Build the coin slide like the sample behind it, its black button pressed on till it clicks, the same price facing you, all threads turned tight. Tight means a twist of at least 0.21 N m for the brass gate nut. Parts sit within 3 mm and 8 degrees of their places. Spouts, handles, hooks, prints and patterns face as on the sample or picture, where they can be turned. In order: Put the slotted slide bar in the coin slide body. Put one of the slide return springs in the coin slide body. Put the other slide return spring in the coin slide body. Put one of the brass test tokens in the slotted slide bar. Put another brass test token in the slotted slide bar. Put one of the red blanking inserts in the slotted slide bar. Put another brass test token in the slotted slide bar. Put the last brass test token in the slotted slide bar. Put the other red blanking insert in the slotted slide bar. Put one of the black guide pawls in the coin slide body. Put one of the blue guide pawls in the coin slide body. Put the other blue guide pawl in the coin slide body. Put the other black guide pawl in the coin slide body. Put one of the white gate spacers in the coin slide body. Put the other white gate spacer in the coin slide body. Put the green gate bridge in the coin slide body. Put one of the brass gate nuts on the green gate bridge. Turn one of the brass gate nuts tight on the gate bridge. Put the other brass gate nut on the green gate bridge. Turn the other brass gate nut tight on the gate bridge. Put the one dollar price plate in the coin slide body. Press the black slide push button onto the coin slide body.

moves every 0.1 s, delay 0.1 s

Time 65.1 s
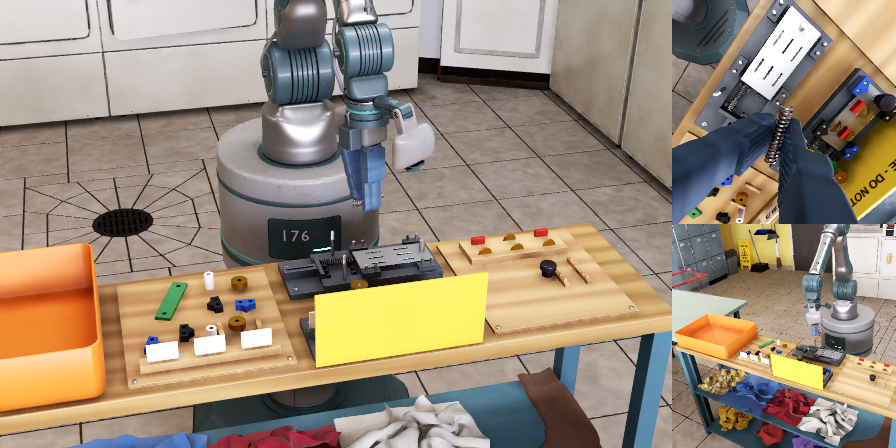C529 R509694613504600494549493413010e488580695

R476537507500516500500
R491550503
R500550502500501501500
R501540502
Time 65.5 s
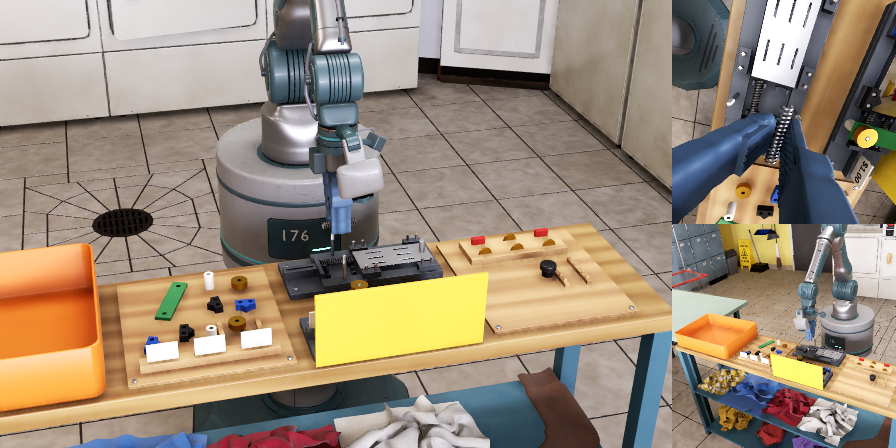C529 R499709615502600493523492403010e486582689

R500526502
R500515502
R500506501
R500501501
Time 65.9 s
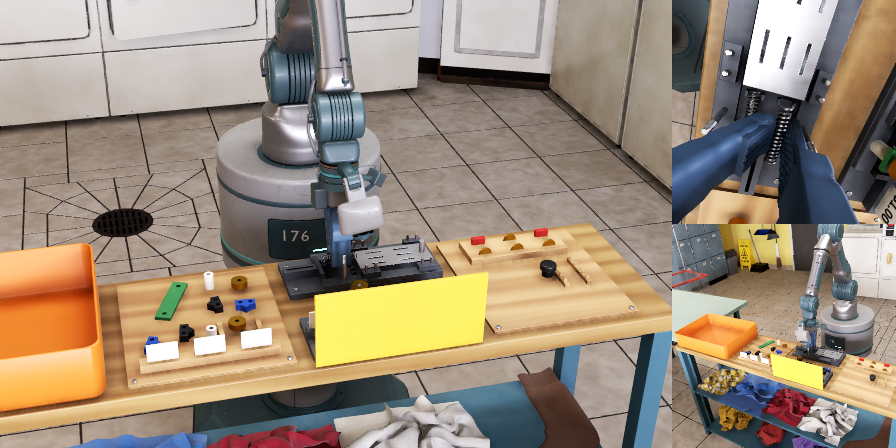C529 R499723616501600493522493403010e488586680

hold
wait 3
R501499501
hold
hold
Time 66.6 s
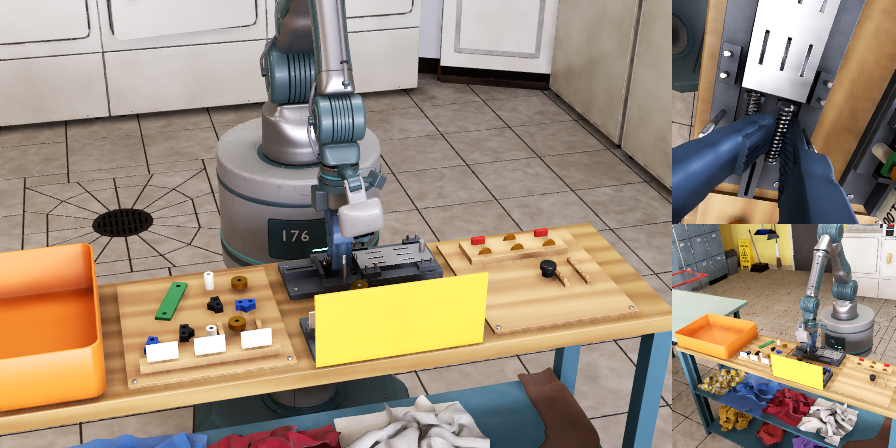C529 R500723616501600493522493403010e488586680

hold
R500499500
R500500499
R500501499
R500502499
R500503500
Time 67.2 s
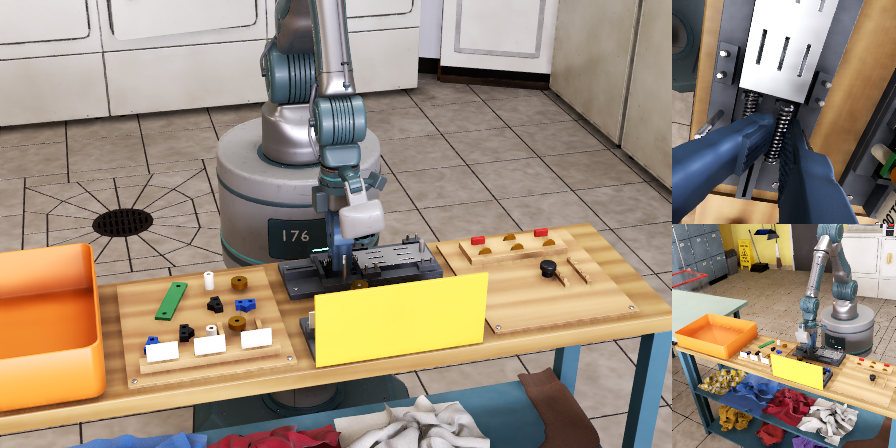C529 R500724615501600493522493403010e489586679

R500504501
R500504501
R500504501
R500503501
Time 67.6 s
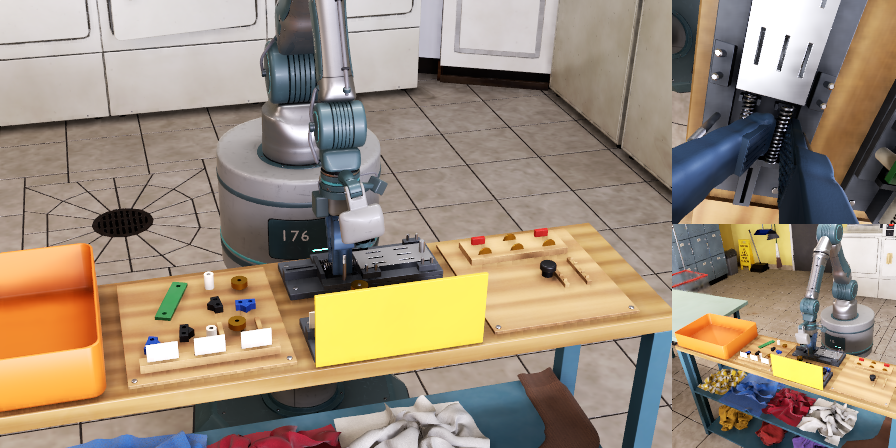C529 R500726615501600493522493403010e489587677

hold
hold
R500499501
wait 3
R500499501500500500503
hold
hold
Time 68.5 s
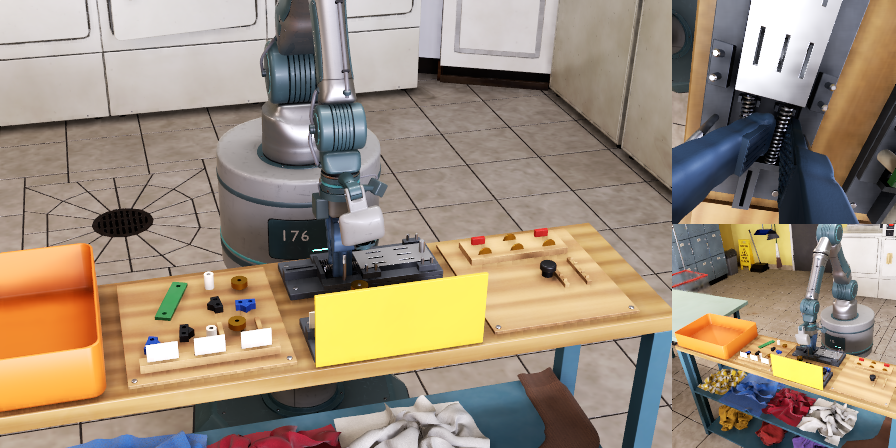C529 R500727615501600493522493403010e489587677

hold
hold
hold
R500495501
R500491501
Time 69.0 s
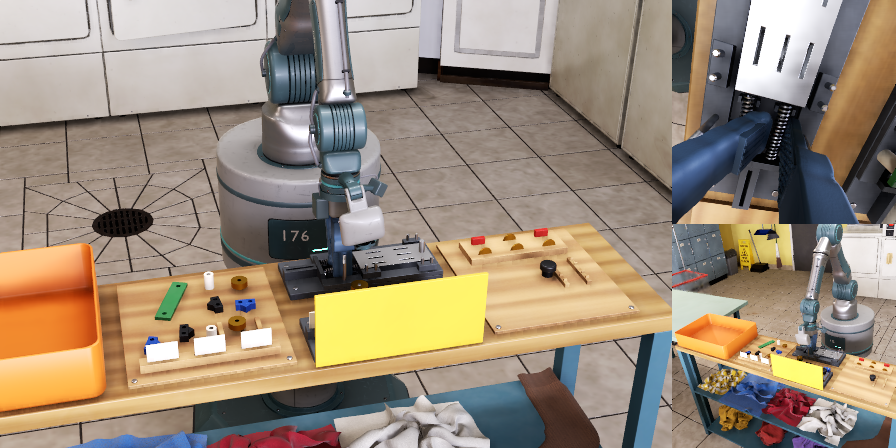C529 R500727615501600493522493403013e489587677

R499487502
R499487503
R499491503
hold
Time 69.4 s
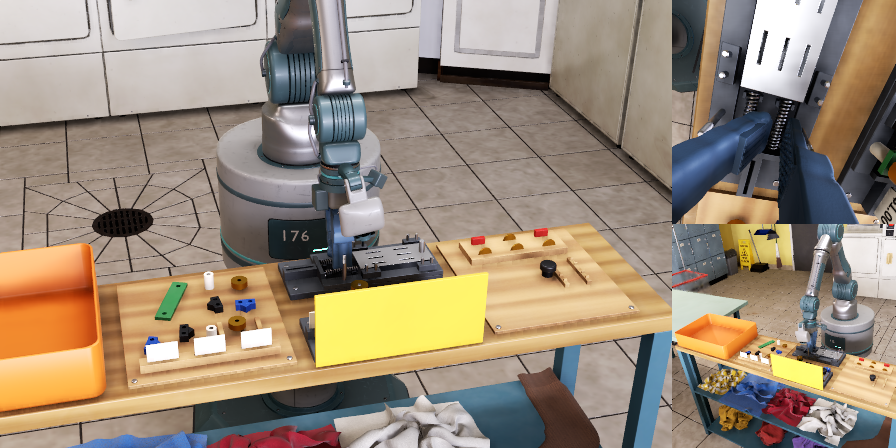C529 R500722616501600493522492403013e488585680

R500499500
hold
R500497501500499500512
R500488501
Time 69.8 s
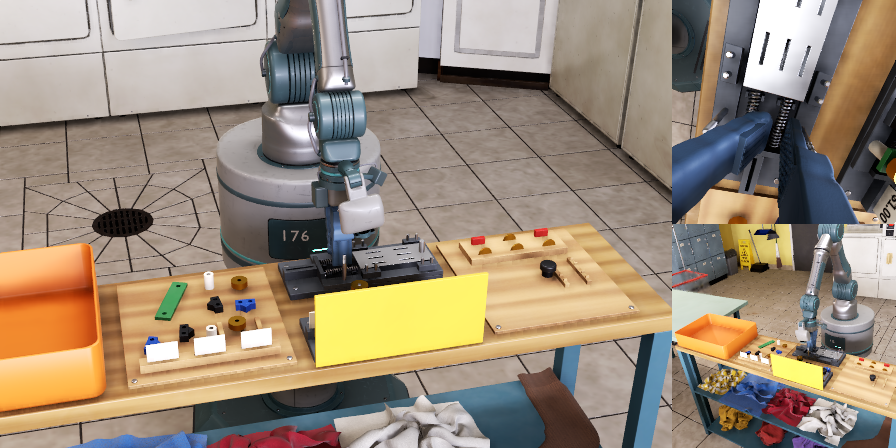C529 R500722616501600493522493403013e488585681

R500476500
R503460501
R510451502499499500500
R531462507499492499500
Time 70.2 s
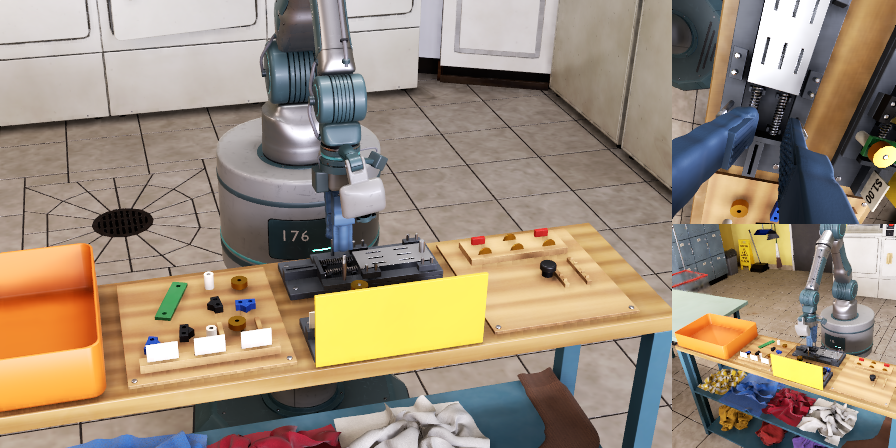C529 R500712616501600493523493403025e487582688

R551480511499482499500
R559494512499469500500
R557498512498459499500
R555499512499454497500
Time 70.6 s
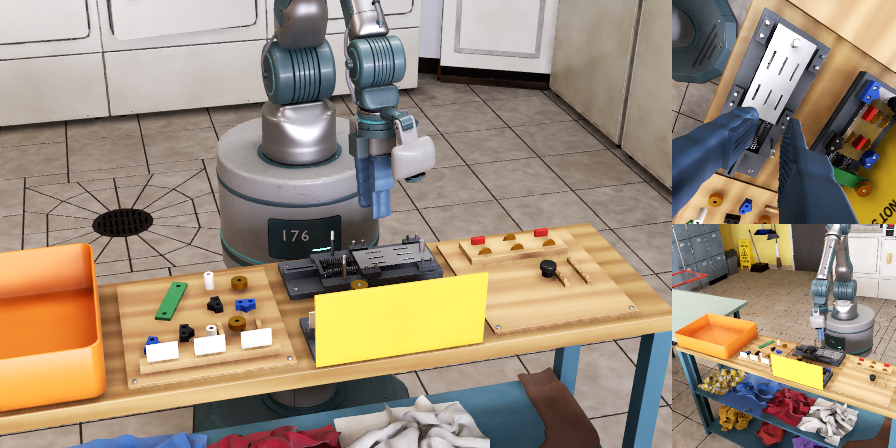C529 R518701620504600491548491413025e490580696

R553500512499453497500
R553501512499453497500
R552502513499453496500
R552509513500456496500
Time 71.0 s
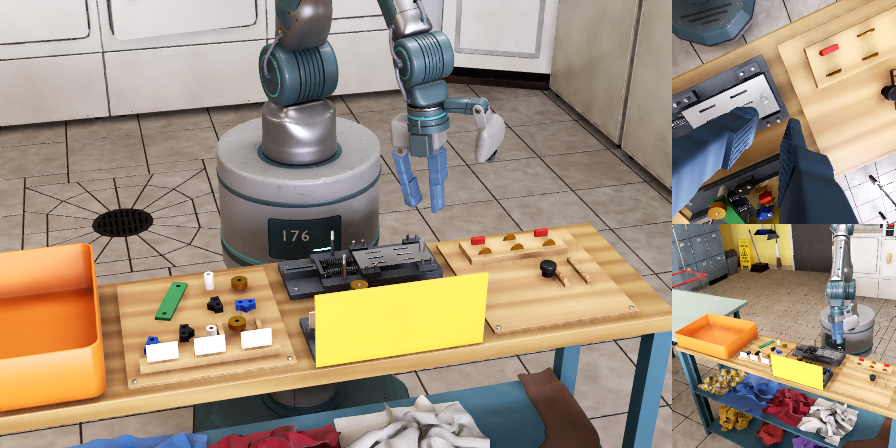C529 R541701626512599495592487463025e497581695

R549518512500461496500
R537528509501473497500
R522532506501485498500
R510526504500493499500
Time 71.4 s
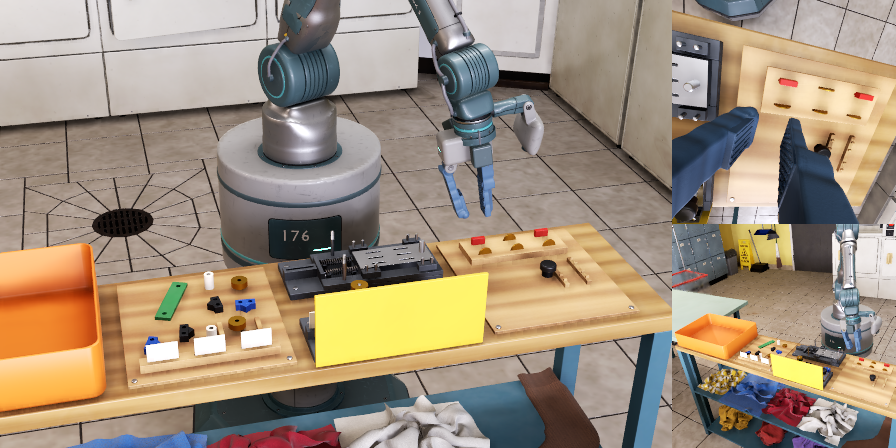C529 R561708631516599504597483517025e507585688

R503517503
R500507502
hold
hold
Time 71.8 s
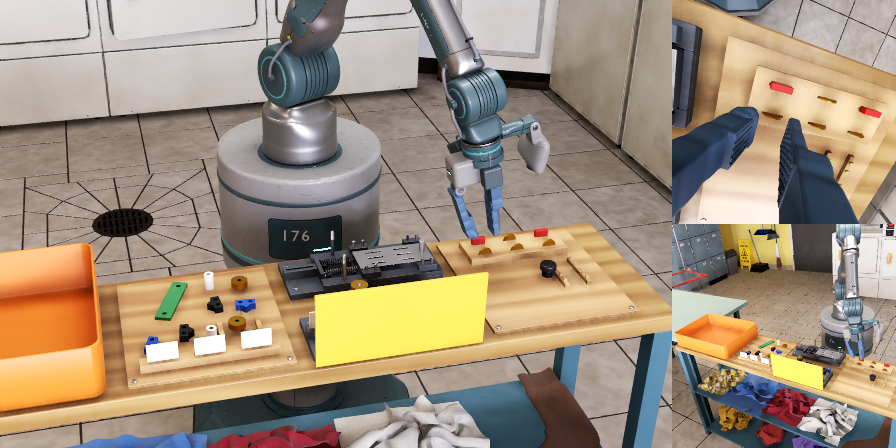C529 R564717632517598505596483523025e511589684

hold
hold
R501508501
R503517502
R503520502
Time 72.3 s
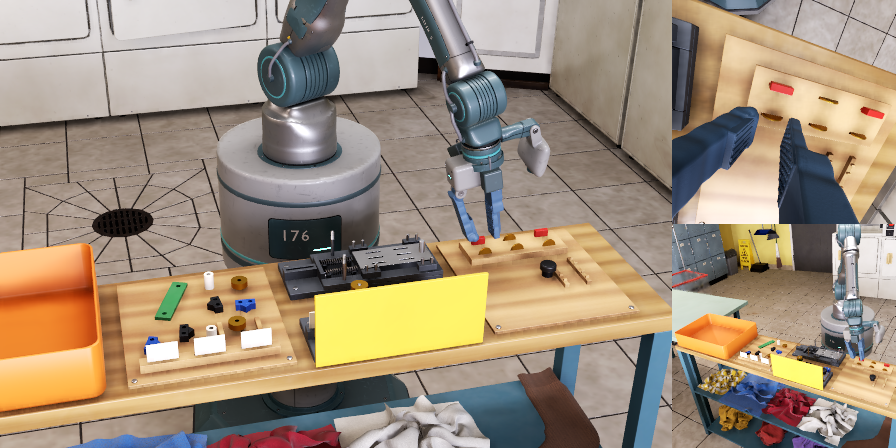C529 R565719632517598505596482523025e512589683

R501516502
R499511501
R498507501
R498504501
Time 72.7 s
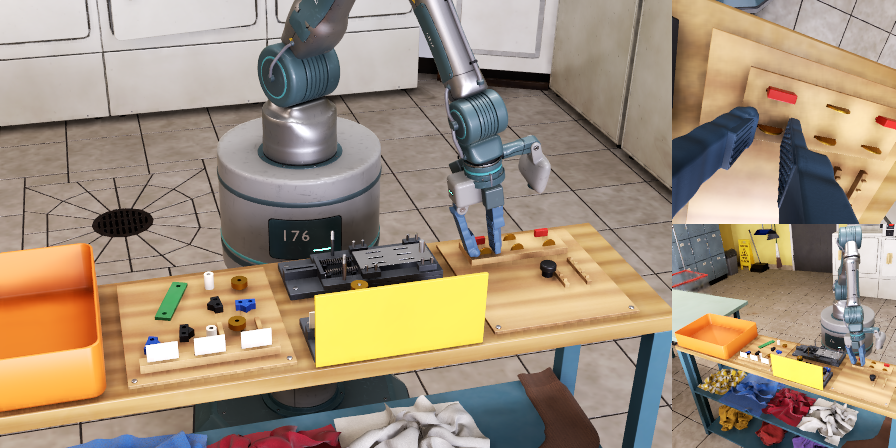C529 R565726632517598505596482523025e515592680

hold
hold
R499500501500500499491
hold
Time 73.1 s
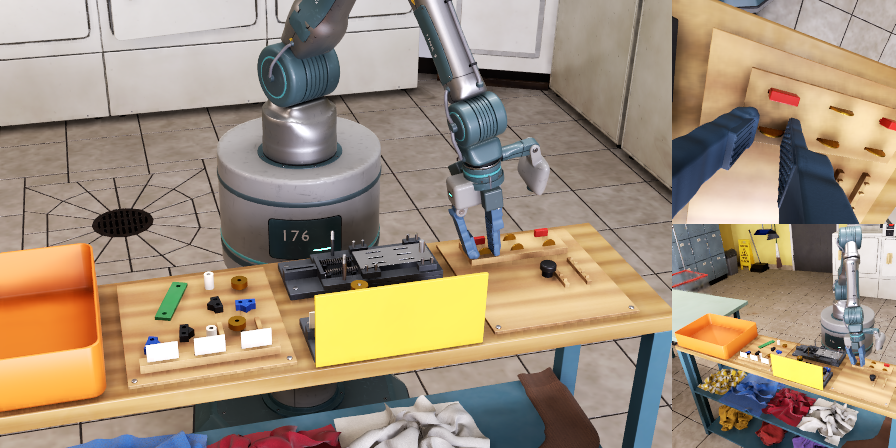C529 R565727632517598505596483523025e516593679

hold
hold
hold
R499499501500500500495
hold
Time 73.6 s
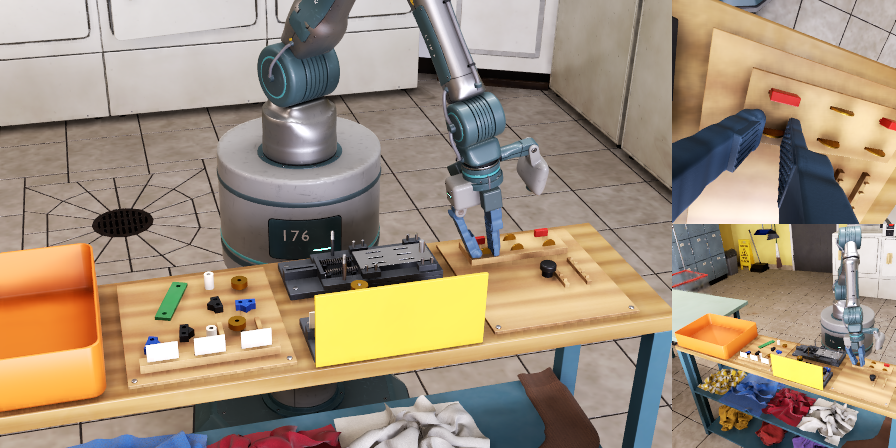C529 R565727632518598505596482523019e515593679

hold
R499498501
R499496501
R500495500
R500495500
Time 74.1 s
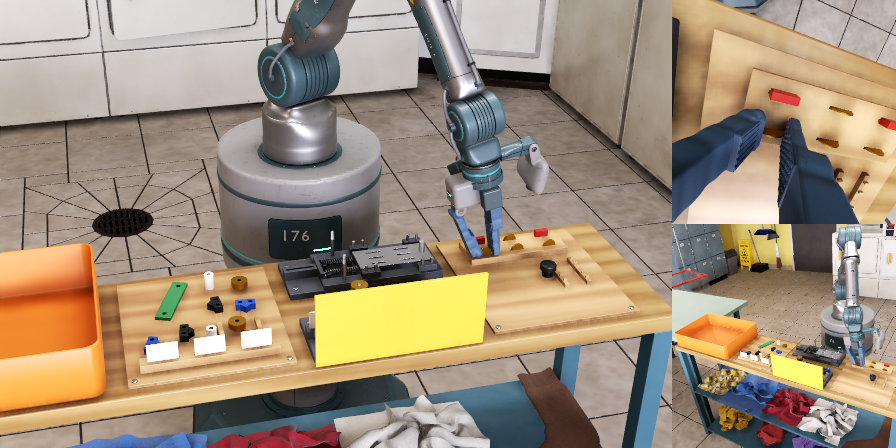C529 R565726632517598505596482523019e515592679

R499496501
hold
hold
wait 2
R499494500
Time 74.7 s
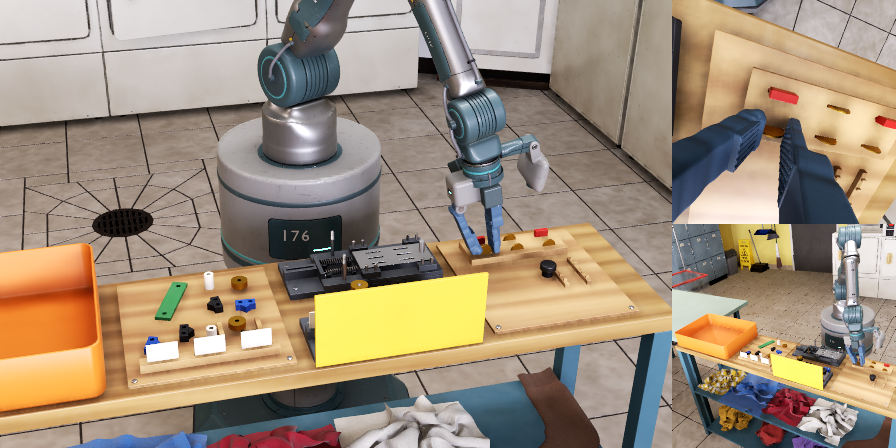C529 R565725632517598505596482523019e515592680

R499489500
R498483501
R493478500
R475478495
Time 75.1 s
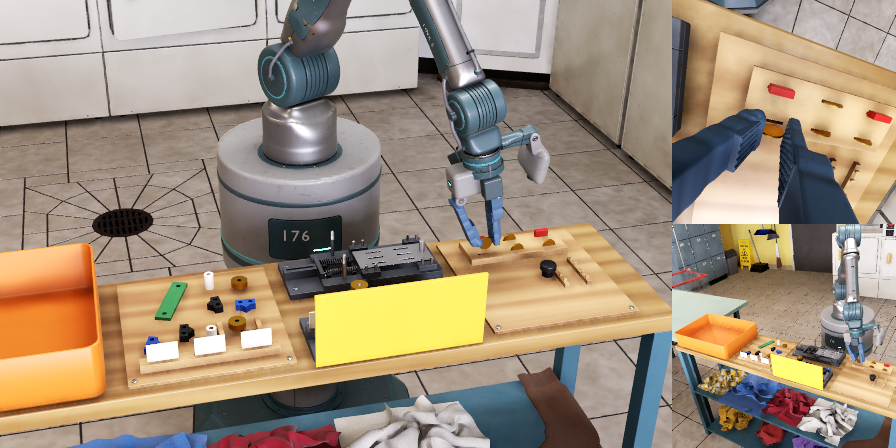C529 R565720632517598505596482523019e513590682

R456481491
R444489488
R442497488
R449504490
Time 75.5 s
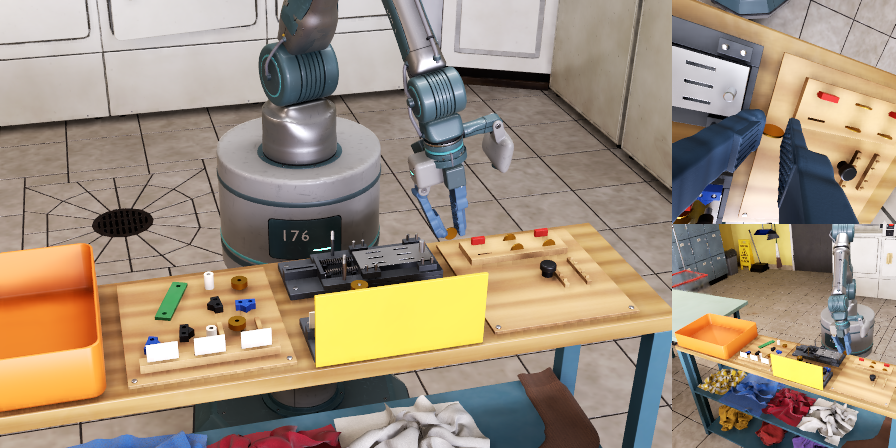C529 R546714627519598505595481523019e503586685

R459508493
R474510495
R487510498
R495506500
